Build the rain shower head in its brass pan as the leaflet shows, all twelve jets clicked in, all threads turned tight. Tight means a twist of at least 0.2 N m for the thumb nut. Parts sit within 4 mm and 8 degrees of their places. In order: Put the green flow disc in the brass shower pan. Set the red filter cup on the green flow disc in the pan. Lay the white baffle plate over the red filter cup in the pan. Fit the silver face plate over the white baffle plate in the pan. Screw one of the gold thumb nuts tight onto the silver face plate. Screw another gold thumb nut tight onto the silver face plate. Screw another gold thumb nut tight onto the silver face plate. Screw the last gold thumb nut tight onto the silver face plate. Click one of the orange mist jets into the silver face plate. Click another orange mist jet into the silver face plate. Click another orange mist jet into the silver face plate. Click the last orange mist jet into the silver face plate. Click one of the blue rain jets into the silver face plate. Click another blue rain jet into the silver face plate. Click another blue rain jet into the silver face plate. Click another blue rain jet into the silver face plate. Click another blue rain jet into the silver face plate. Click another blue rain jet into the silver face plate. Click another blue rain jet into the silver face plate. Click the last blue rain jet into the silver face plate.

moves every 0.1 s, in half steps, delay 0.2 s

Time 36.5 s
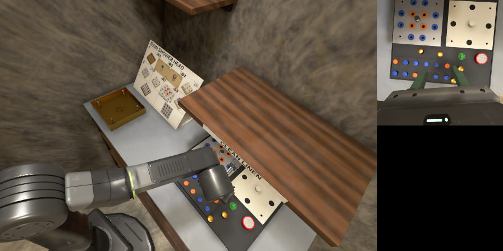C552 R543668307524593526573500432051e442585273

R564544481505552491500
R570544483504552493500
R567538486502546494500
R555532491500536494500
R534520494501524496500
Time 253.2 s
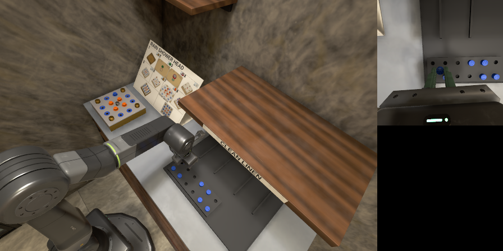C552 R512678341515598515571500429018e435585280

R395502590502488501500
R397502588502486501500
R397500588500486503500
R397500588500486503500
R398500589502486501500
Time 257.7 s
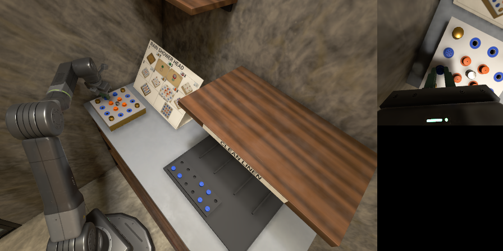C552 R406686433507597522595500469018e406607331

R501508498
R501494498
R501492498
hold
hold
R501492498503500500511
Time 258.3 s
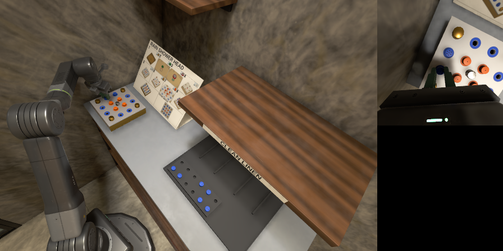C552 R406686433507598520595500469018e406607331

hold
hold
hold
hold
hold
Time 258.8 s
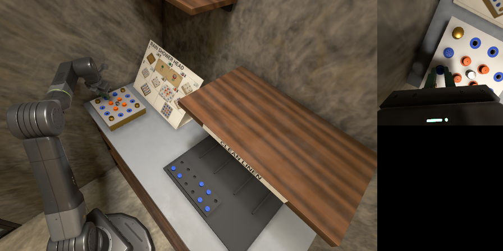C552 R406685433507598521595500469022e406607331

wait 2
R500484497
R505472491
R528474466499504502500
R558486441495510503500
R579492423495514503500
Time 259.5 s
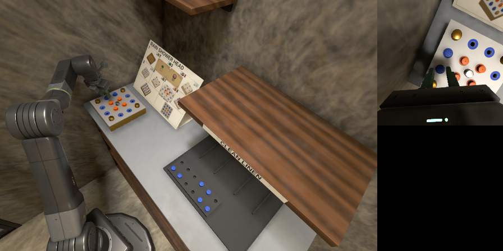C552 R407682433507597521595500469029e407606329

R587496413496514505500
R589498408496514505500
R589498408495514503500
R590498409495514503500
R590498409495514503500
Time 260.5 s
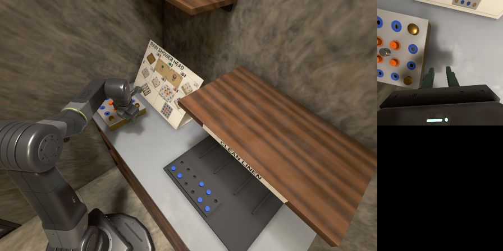C552 R450680389503599512585504447029e425589299

R590500409495514503500
R590498409493514502500
R589498410493514502500
R589500410493514502500
R589500410494514500500
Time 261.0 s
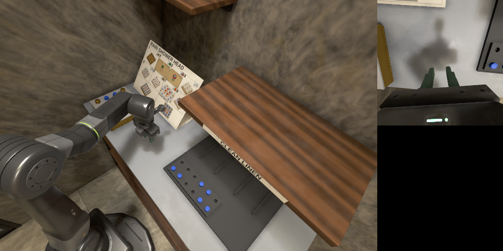C552 R474680365502600507577503436029e430586288

R585504415494514500500
R577510424494514500500
R559516443494510500500
R539516460496506499500
R520510480
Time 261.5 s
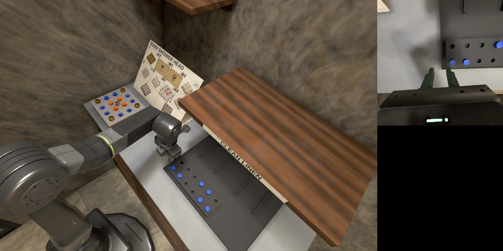C552 R497681342500600502567502426029e435586283

hold
hold
hold
hold
hold
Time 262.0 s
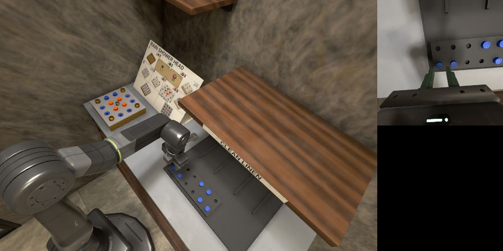C552 R502684337500600500566500424029e437586284

hold
R499498502
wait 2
R500500500
hold
R498510499
R498528499
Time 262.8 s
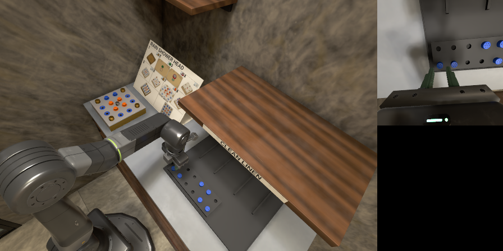C552 R502684337500600500566500424029e438586284

R498538499
R498538499
R498528499
R498518499
R498510499
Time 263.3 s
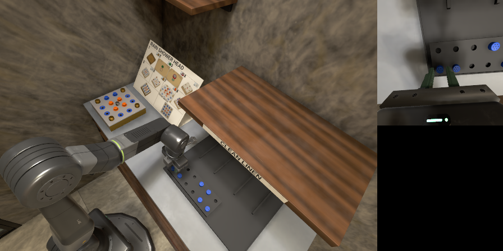C552 R502692337500600500566500424029e440587286

hold
hold
R498498499500500500470
hold
hold
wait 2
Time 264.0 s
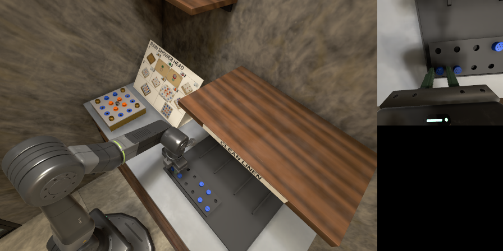C552 R502694337500600500566500424029e440587287

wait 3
R500482500
R496462502
R479440516
R456430533
R431444554
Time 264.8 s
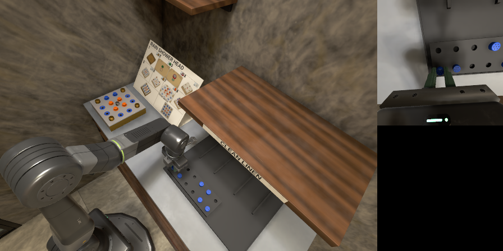C552 R502690337500600500566500424018e439587286

R411468571
R399488579
R397498581
R397500581
R396500582
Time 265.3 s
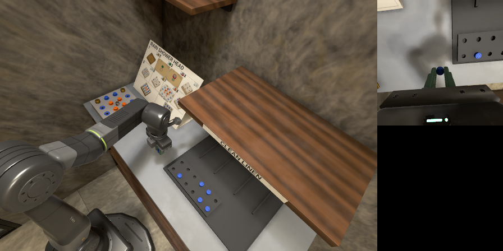C552 R483678353501600500566499424018e431585284

R396502582502498501500
R398502584
R399500582
R397500581
R397502581
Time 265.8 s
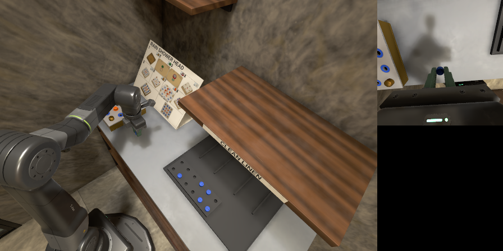C552 R458678372501600500566499425018e426587293

R399502582
R399500582
R397500581502498501500
R400500578
R405500575
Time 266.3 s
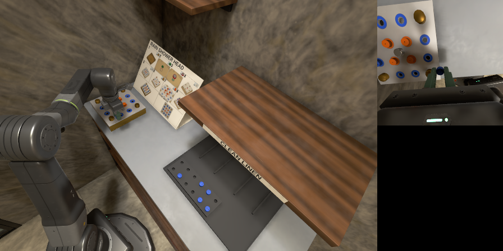C552 R428678397501600500566499425018e418593309

R424506562
R445514543
R472518521
R493520505
R501512498
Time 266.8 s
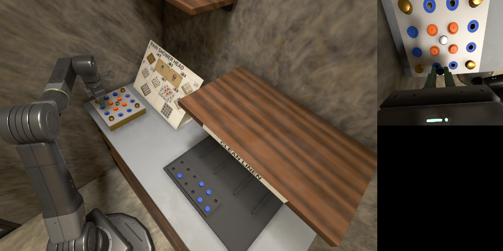C552 R406680415501600500567500426018e409602324

hold
hold
hold
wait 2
R502498494
hold
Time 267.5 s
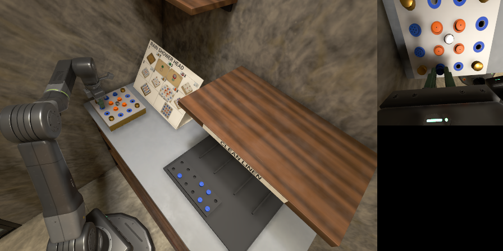C552 R405683416500600500567500426018e408603325

hold
R501498498
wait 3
R498502499
R498506499
R500510497
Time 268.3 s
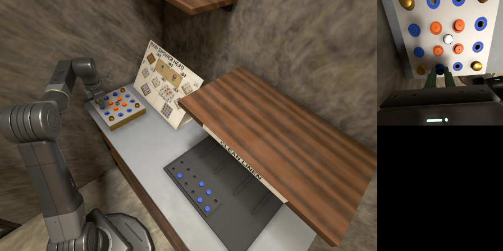C552 R405683415500600500567500426018e408603325

R501510498
R501510498
hold
hold
R500508497
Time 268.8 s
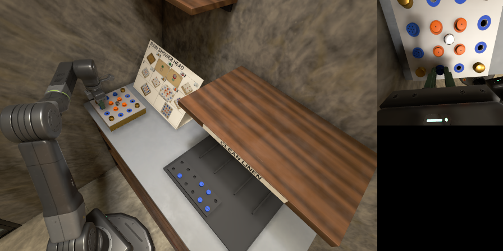C552 R405686415500600500567500426018e408603326

R500514497
R500520497
R500524497
hold
R500522497
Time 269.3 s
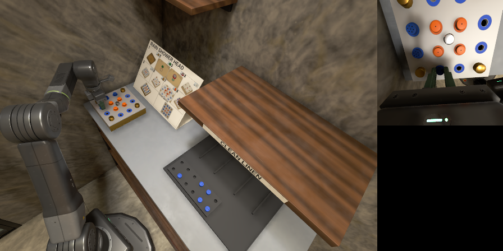C552 R405686415500600501567501426018e408603326

R501510498
R501498498
R501496498
R500494497
hold
hold
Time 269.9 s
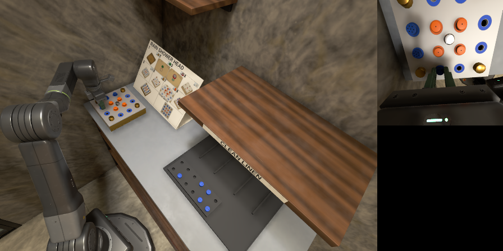C552 R405686416500600500567500426018e408603326

R501498498500500500510
R501498498500500500508
hold
hold
hold
hold
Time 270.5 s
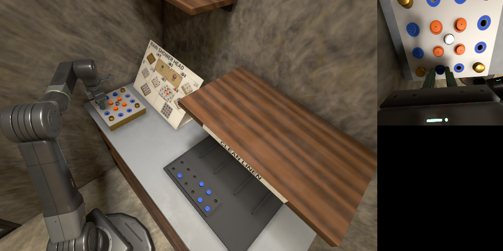C552 R405685415500600500567500426028e408603326

hold
hold
R500488497
R500476497500500500482
R500480497
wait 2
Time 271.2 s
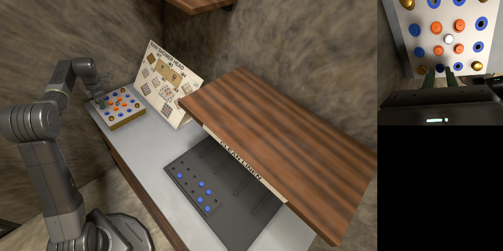C552 R405682415500600500567500426026e408603325

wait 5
R501500498
R501504498
R500508497
R500508497
R500504497
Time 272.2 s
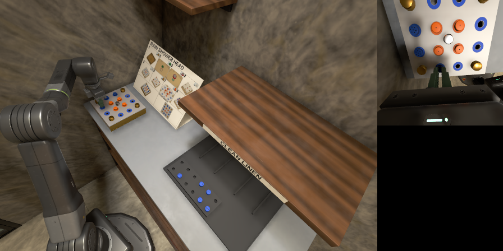C552 R405683416500600500567500426007e408603325

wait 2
R501510498
R501516498
R501524498
R501532498
hold
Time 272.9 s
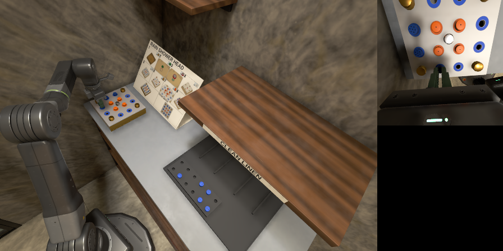C552 R405684415500600501567500426007e408603325

R501528498
R501516498
R501504498
R501502498
hold
hold
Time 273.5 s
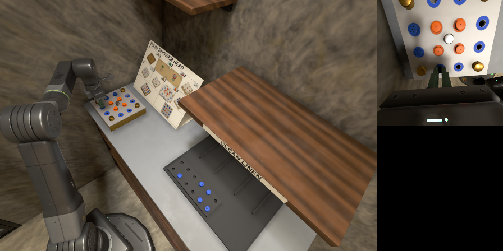C552 R405684415500600500567500426007e408603325

R503490497
R506480492500500500523
R532478472
R562486448
R584492429
R593496421
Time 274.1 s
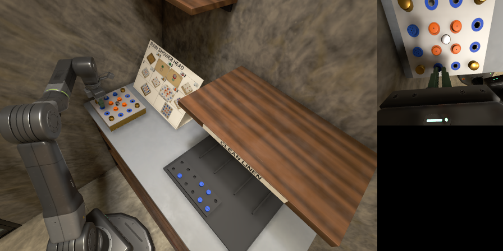C552 R408681413500600500567500426007e410601323

R597498417
R597498417500502500500
R597498417
R598498418
R598498418
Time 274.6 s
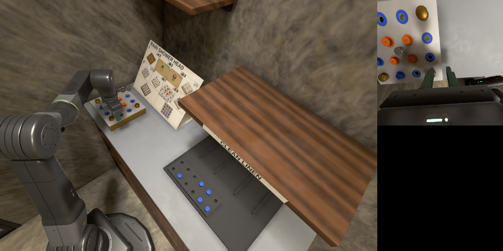C552 R432680393500600500567500425030e420591306

R598498418
R598500418
R597500417
R597498417
R598498418498502499500
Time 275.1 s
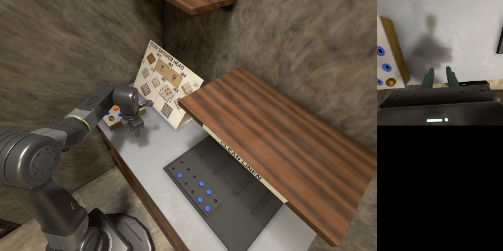C552 R458680371499600501566501425030e427587292

R600498419
R598500418
R597498420
R598500421
R593506424
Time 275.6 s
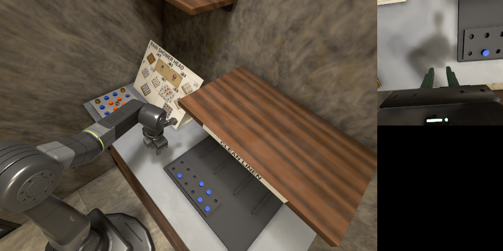C552 R484680349499600500566501425030e431585283

R584512432
R565514448
R545514465
R523508483
hold
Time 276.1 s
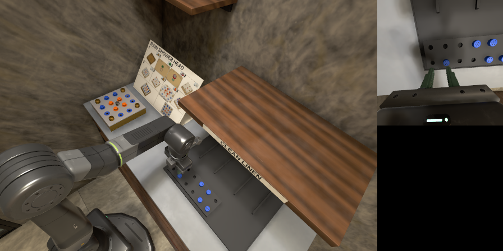C552 R507683331499600500566501425030e438586282

hold
R497500500500502500500
hold
hold
hold
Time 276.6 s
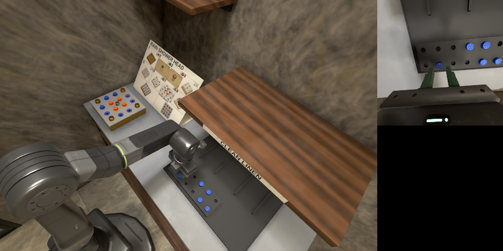C552 R510684329500600500565500424030e440586282

hold
R499500502
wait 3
R497516500
R496534499
R497540497
R498534499
